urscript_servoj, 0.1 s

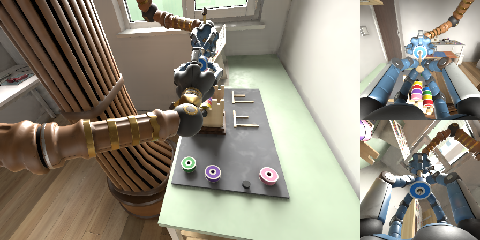R joints 96 52 -129 109 143 -55 -110, 432 -102 332, 6 100 3, 0 -3 100, 52, tips 0 -33 179, 34 1 179, 0 38 179, -38 0 178. L joints -87 -42 58 110 126 -58 40, 440 34 338, -4 -100 -2, -71 2 71, 16, tips 0 17 178, 18 0 179, 0 -18 178, -18 0 179. Torso joints 541. Base. Camera 470 -690 602, -17 73 -66, 99 13 -11
servoj([1.6842, 0.9070, -2.2496, 1.9094, 2.4970, -0.9547, -1.9267]) # right
rq_move(187) # right
set_thumb([0.000, -0.033, 0.179]) # right
set_index([0.034, 0.001, 0.179]) # right
set_middle([0.000, 0.038, 0.179]) # right
set_ring([-0.038, 0.000, 0.178]) # right
servoj([-1.5100, -0.7325, 1.0042, 1.9263, 2.1968, -1.0200, 0.7032]) # left
rq_move(234) # left
set_thumb([0.000, 0.017, 0.178]) # left
set_index([0.018, 0.000, 0.179]) # left
set_middle([0.000, -0.018, 0.178]) # left
set_ring([-0.018, 0.000, 0.179]) # left
set_torso([0.541])
set_base([0.000, 0.000, 0.0000])

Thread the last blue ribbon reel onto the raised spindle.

rq_move(206) # right
set_thumb([0.000, -0.030, 0.178]) # right
set_index([0.029, 0.001, 0.178]) # right
set_middle([0.000, 0.033, 0.178]) # right
set_ring([-0.033, 0.000, 0.177]) # right
rq_move(253) # left
set_thumb([0.000, 0.002, 0.169]) # left
set_index([-0.006, 0.000, 0.164]) # left
set_middle([-0.001, 0.004, 0.165]) # left
set_ring([0.005, 0.002, 0.165]) # left
set_base([0.000, 0.000, -0.0002])
